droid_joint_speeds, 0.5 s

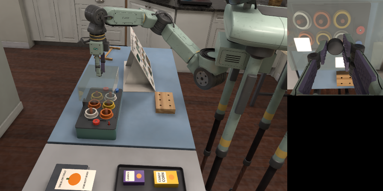R joints 38 115 -79 91 -65 100 46, 718 106 234, 1 0 -100, 20 -98 1, 28. Torso joints 604. Base. Camera 326 943 710, 17 -81 -55, -97 -24 5

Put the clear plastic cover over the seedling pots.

[-0.11, -0.02, -0.01, 0.10, -0.01, -0.05, 0.20, 0.83, -0.002, 0.000, 0.000, 0.000]
